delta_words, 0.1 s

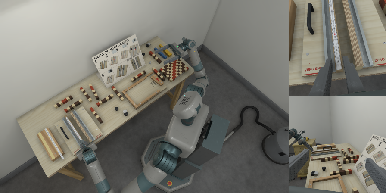R 149 1168 968, -89 7 -45, -43 19 88, 128. L -399 1410 366, -39 78 49, 78 0 63, 24. Base. Camera 1472, 2 88 47, 100 -2 0

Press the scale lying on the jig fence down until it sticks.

R right 0 tipaway 0 L left 17 up 24 away 21 tipaway 0
